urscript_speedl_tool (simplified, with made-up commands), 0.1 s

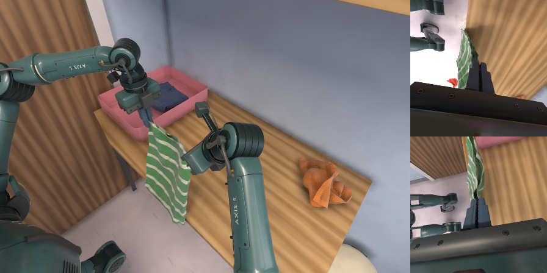R -26 431 346, -43 77 47, 70 -4 71, 2. L -164 451 489, 9 99 -4, 69 -4 72, 3. Base. Camera 1475, 1 72 69, 100 -2 0

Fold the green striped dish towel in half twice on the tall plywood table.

right: speedl(in_tool([-0.021, 0.106, 0.027, 0.00, 0.00, 0.00]), a=5)
right: rq_move(251)
left: speedl(in_tool([0.007, 0.104, 0.038, 0.00, 0.00, 0.00]), a=5)
left: rq_move(255)
set_base([0.000, 0.000, 0.00])
